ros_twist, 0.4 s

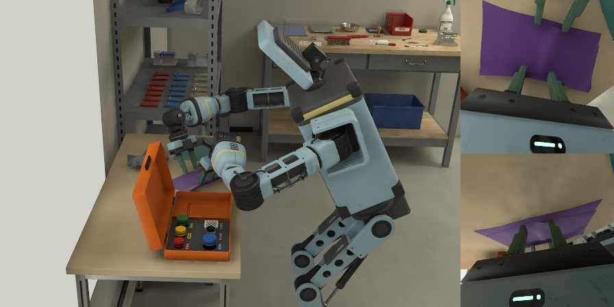R 567 -46 23, -34 32 -88, -71 -71 1, 42. L 498 34 23, 32 -33 -89, -71 -71 1, 43. Base. Camera 379 2057 1052, 1 -91 -41, -100 -3 3

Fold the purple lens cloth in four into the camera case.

right_twist: {linear: {x: 0.001, y: -0.001, z: -0.017}, angular: {x: 0.00, y: 0.00, z: 0.00}}
right_gripper: {position: 0.042}
left_twist: {linear: {x: 0.001, y: 0.001, z: -0.017}, angular: {x: 0.00, y: 0.00, z: 0.00}}
left_gripper: {position: 0.040}
cmd_vel: {linear: {x: 0.000, y: 0.000}, angular: {z: 0.000}}
